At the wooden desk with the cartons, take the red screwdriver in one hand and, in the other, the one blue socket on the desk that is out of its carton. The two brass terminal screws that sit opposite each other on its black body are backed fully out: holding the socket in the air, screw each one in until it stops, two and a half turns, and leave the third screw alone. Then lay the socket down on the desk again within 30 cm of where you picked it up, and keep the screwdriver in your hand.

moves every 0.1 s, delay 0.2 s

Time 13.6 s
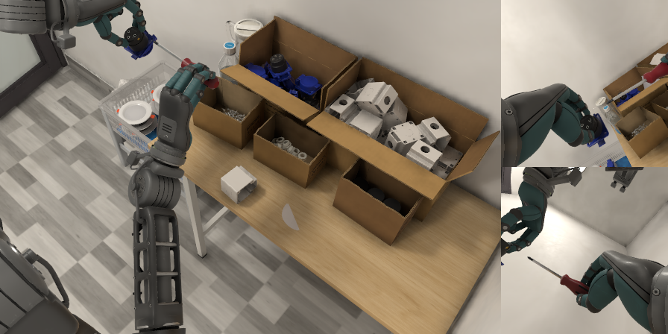C553 R476635401553491584490401496018t515531623i519564625m504564625r488563621e464683273 L439634434526591531441541431027t515475624i524432625m506433625r489456556e338629448

R496503505515500488500 Lt502483495
R497503504514500488500t500528488i501480492
R498502503508499492500 Lt502481495
R499501501503499497500 Lt502478494i499511497m500509497
R500500500500500500500 Lt502476493i499512497m500510496
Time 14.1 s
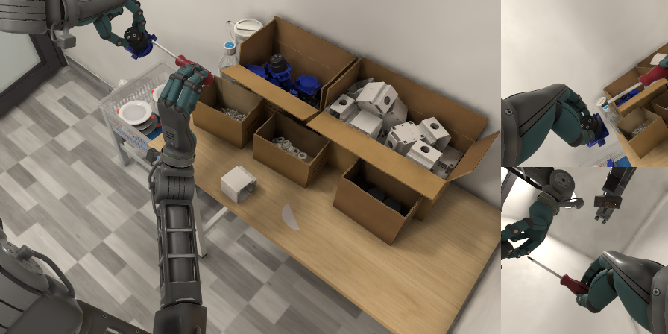C553 R474635403548458577469410470018t515531623i520564625m504564625r488563621e472680283 L439634434526591531441541431028t515475624i523432625m506433625r489456556e338629448

hold
R499500501t500530487i499481493 Lt502477493
R494503505 Lt502478494
R490507509500499500500
R492506508
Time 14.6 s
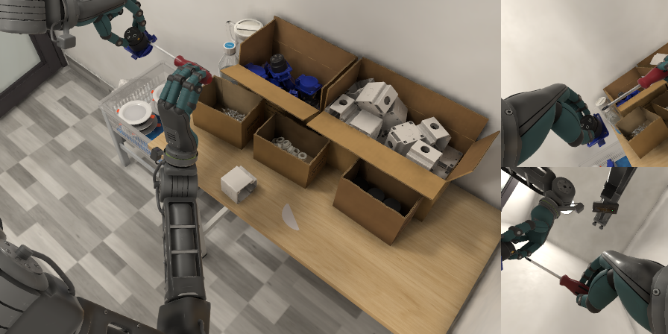C553 R473635403546455577467411468018t515531623i522564625m505564625r488563621e472680284 L439634434526591531441541431027t515475624i524432625m507433625r489456556e338629448

R497502503 Lt502480494i498511497m499509497
R500500500t500529488i498482493 Li498510497
Lt502481494m499508497
Lt502481495
Lt502480494i499511497m500509497
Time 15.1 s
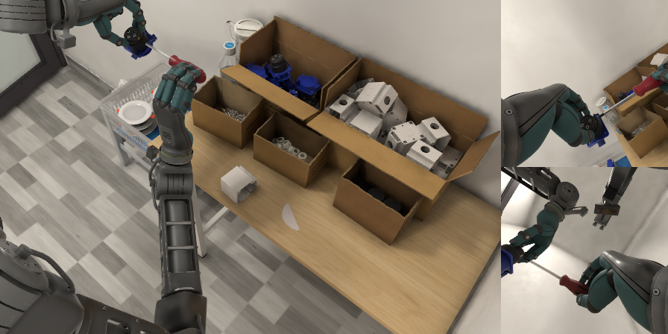C553 R471637405545455577467411468018t515531623i522564625m505564625r488563621e471681287 L439634434527591531441541431027t515475624i524432625m506433625r489456556e338629448

R499499501 Lt502477493i498513496m500510496
R497499502 Lt502476493
R495499504e494503504
R494499505
R495500504
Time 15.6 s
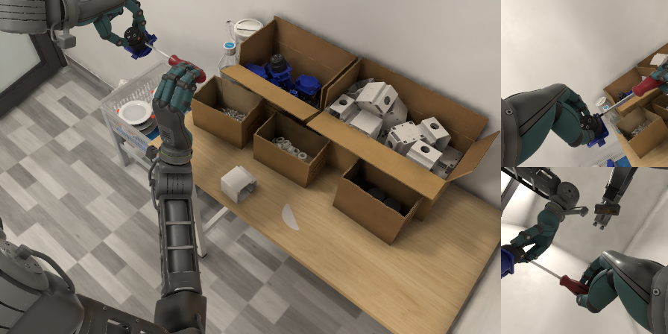C553 R470637406545455577467411468018t515531623i522564625m505564625r488563621e471681287 L439634434527591531441541431027t515475624i523432625m506433625r489456556e338629448

hold
R499500501
hold
Rt502528488m500492496
R499499501497500503500 L501500498502501497500t505477493i499512497
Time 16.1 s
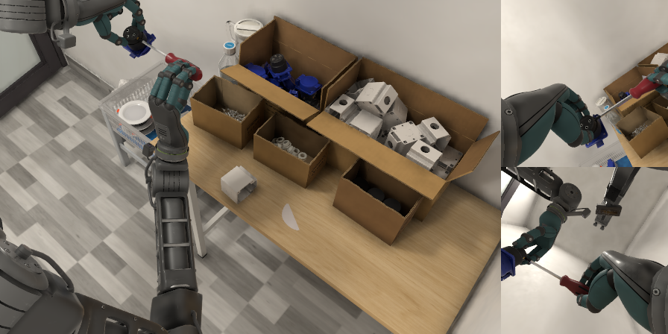C553 R469637407546455577467411468018t514531623i521564625m504564625r488563621e469682289 L439634434526591531441541430027t514475624i523433625m506433625r489456556e338629448

R499498501491500508500 L500501497507501493500
R498497500486500511500t502530488i499481493m500491497 L499502496512501490500
R498497499484500513500t503531487 L498502495513500488500e490504499
R499496500484500513500 L499501495513500488500
R499496501485500513500 L499501496514501488500
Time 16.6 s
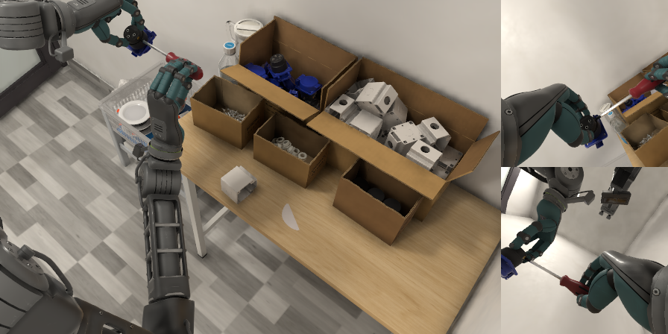C553 R469637407550471582478405480018t514531623i522563625m504564624r488563621e466683285 L439634434535584541445554436027t514475624i524433625m506433625r489456556e335630448

R498497501488500510500 L499502497511501490500t504478494m500510497
Rt503530488i499482493
R499500500498500502500 L501500498
hold
Rt502529489m500492497 Lt504480494i499511497m500509497
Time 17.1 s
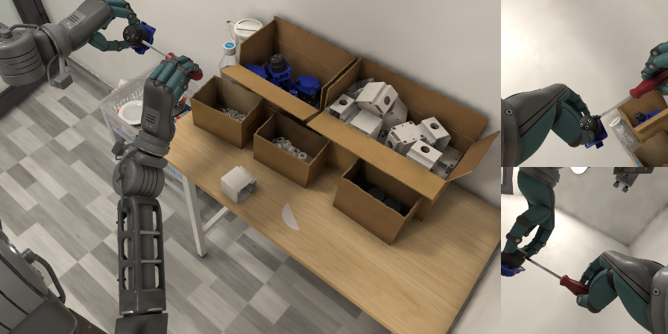C553 R468637407553496585494400499018t514531623i522563625m504564625r488563621e455687280 L438634434546570554455571447027t514475624i524433625m506433625r489456556e331633447

R498500501
R498499501496500503500t503528489i499483494e484505501 L500500498503501497500t504481495i499510497
R498496501490500508500i499484494m501493497 L500501498508500493500t504480495
R497495500487500511500 L499502497511500490500i498511497
R497495499488500511500t502527489e455508508 L499503496512500490500
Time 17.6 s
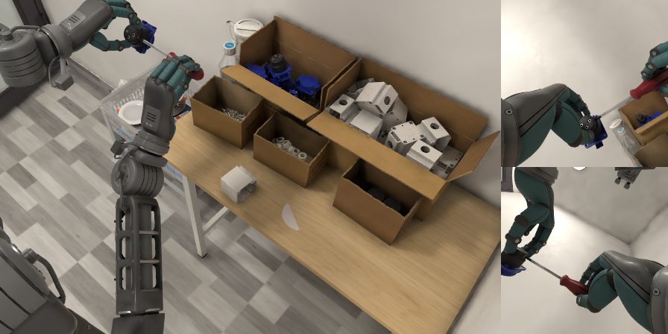C553 R469636407553501585497400503018t514530624i522563625m503564625r488563621e453688280 L439634434548567556456574449027t515475624i524433625m506433625r489456556e331633447

R499495500489499510500e493502507 L500503497511501491500
R501495501487499510500e522498508 L502502497511501490500
R501496502485500511500e529496512 L502502498512501489500
R498499502489500509500t503528489e520497511 L500502498509500492500
hold
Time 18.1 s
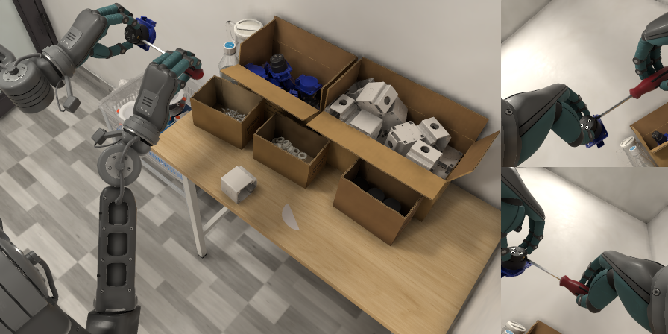C553 R469635407550529582516404525018t514530623i522563625m504564625r488563621e441691283 L438634433558545568470589465027t515475624i523433625m506433625r489456556e328638445

L500500498501501499500
R499500500499499500500
hold
L501500498
hold
